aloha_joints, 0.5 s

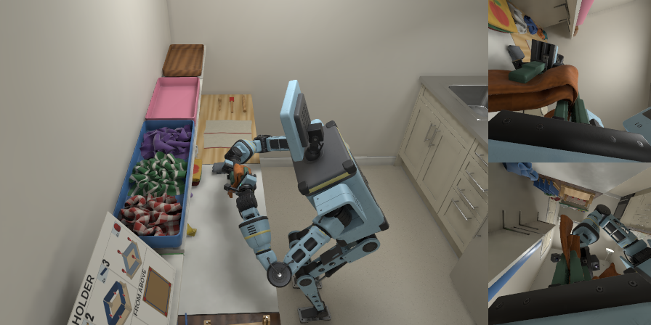R joints 87 39 -52 111 128 -37 99, 488 -4 245, 1 100 0, -89 1 -46, 5. L joints 86 34 -44 121 107 -39 35, 437 -23 298, -1 -100 0, -46 0 89, 8. Torso joints 317. Base. Camera 518 1239 1348, -5 -78 -62, -100 5 2
[1.507, 0.593, -0.769, 2.118, 1.872, -0.677, 0.610, 0.07, 1.518, 0.688, -0.905, 1.940, 2.230, -0.642, 1.720, 0.04, 0.317, 0.000, 0.000, 0.000]

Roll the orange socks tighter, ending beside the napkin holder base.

[1.502, 0.595, -0.767, 2.132, 1.860, -0.672, 0.594, 0.07, 1.511, 0.639, -0.829, 1.911, 2.163, -0.704, 1.473, 0.05, 0.317, 0.000, 0.000, 0.000]
